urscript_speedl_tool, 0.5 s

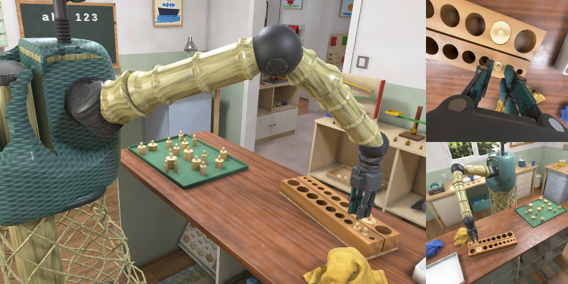R 499 601 990, 0 100 0, 42 0 -91, 24. Base. Camera 727, 1 36 93, 100 -3 0

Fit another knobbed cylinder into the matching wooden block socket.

speedl(in_tool([-0.043, -0.177, -0.030, 0.00, 0.00, 0.00]), a=5)
rq_move(200)
set_base([0.000, 0.000, 0.000])
